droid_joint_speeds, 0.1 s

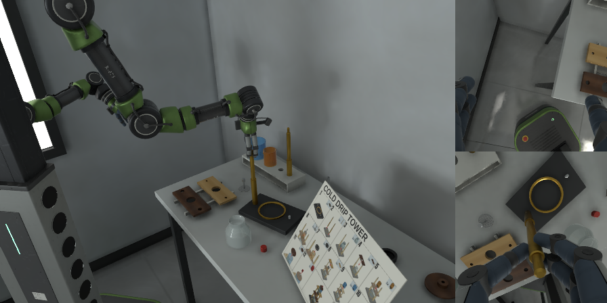R joints 60 13 82 36 -90 98, 367 -601 970, -6 -3 -100, -91 -40 7, 1, tips 0 -9 144, 12 12 146, -12 7 145. L joints -20 10 85 49 -87 67, 524 -57 998, 28 -29 -91, -59 -80 7, 126, tips 0 75 145, 12 -74 147, -12 -74 147. Torso joints 825. Base. Camera -876 -884 1690, 84 25 -48, 23 -97 -10

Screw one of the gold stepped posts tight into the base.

[-0.08, -0.15, 0.20, -0.40, 0.70, 1.29, 1.00, 0.000, 0.000, 0.000, 0.000, 0.000, 0.000, 0.000, 0.000, 0.000, 0.00, 0.00, 0.00, 0.00, 0.00, 0.00, 0.00, 0.000, 0.000, 0.000, 0.000, 0.000, 0.000, 0.000, 0.000, 0.000, 0.000, 0.000, 0.000, 0.00]
